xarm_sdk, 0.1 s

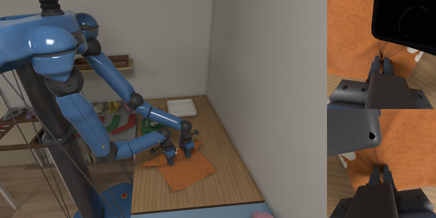R 443 -38 19, 13 0 -99, 30 -95 4, 13. L 558 1 19, 8 0 -100, -31 95 -3, 13. Camera 326 -835 895, 10 84 -53, 99 -14 -5
right.set_servo_cartesian([442.6, -38.4, 18.8, 178.0, -7.0, 17.9])
right.set_gripper_position(120)
left.set_servo_cartesian([558.2, 1.2, 18.6, -178.4, 4.1, -161.8])
left.set_gripper_position(121)

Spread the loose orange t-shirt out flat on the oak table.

right.set_servo_cartesian([442.9, -36.2, 17.5, 178.0, -7.0, 17.9])
right.set_gripper_position(57)
left.set_servo_cartesian([557.5, 3.1, 18.3, -178.4, 4.0, -161.8])
left.set_gripper_position(58)
